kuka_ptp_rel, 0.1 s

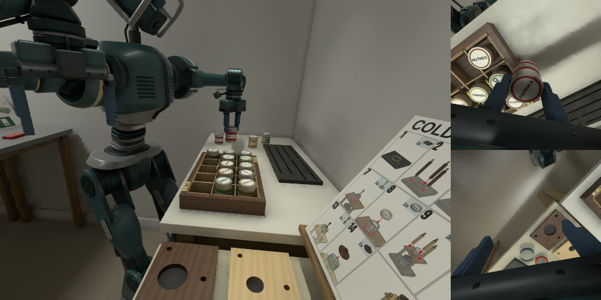R joints 119 93 -88 133 -68 113 -120, 259 -361 263, -1 0 -100, 26 97 0, 110. L joints 89 67 -85 138 92 -93 49, 305 229 153, 0 1 -100, 39 92 1, 48. Torso joints 430. Base. Camera 649 -575 347, -39 86 -32, 90 43 5

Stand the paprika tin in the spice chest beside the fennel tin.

R: PTP_REL {A1 0.07, A2 -0.07, A3 0.07, A4 -0.07, A5 0.11, A6 0.10, A7 0.04}
L: PTP_REL {A1 0.18, A2 -5.20, A3 0.06, A4 -0.62, A5 0.18, A6 -0.17, A7 4.59}
L: GRIP(39.7)
